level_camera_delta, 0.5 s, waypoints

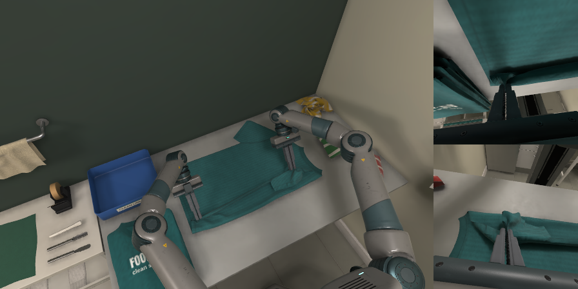R 317 1051 664, 26 77 -58, -91 0 -41, 5. L -118 1065 434, 31 69 -66, 91 0 42, 4. Base. Camera 1119, -3 79 61, 100 4 0

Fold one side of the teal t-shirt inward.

R492527518495500498495 L493521513494500498501 B500499500
